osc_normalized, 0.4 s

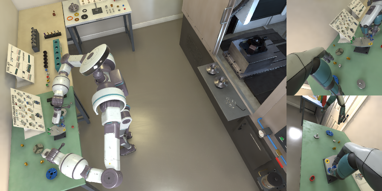R 488 8 112, 0 0 -100, 64 76 0, 1, tips 21 44 153, 24 73 155, 9 56 78. L 542 328 195, 1 0 -100, -82 57 -1, 119, tips 21 14 152, 30 -130 154, 6 -130 154. Base. Camera -76 993 1805, -11 -52 -84, -96 28 -5

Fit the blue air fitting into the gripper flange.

[-0.001, -0.001, -0.031, 0.002, 0.016, 0.000, 1.00, 0.000, 0.000, 0.000, 0.000, 0.000, 0.000, 0.000, 0.000, 0.000, 0.000, 0.000, 0.000, 0.000, 0.000, 0.000, -1.00, 0.000, 0.000, 0.000, 0.000, 0.000, 0.000, 0.000, 0.000, 0.000, 0.000, 0.000, 0.000]
